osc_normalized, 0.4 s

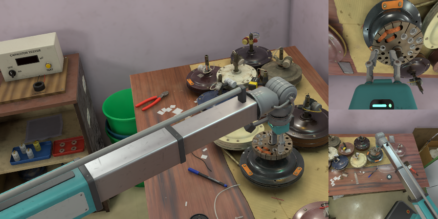R 392 839 917, -3 2 -100, -82 57 4, 28. Camera 820 -99 1811, -55 60 -58, 79 60 -13

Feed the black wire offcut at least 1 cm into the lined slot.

[0.000, 0.001, 0.012, 0.000, 0.000, 0.000, 0.20]
